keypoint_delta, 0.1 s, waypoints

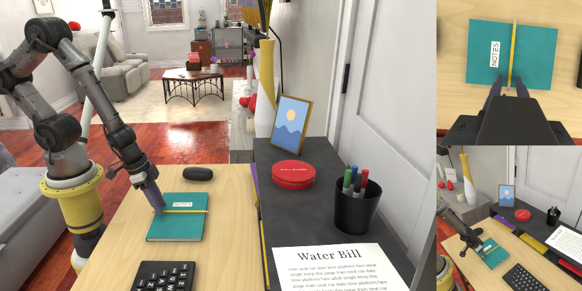R -198 527 699, 30 95 -1, -5 0 -100, 28. Camera 562, -2 43 90, 100 5 0

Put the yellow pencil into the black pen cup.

R501506500501499496502499505
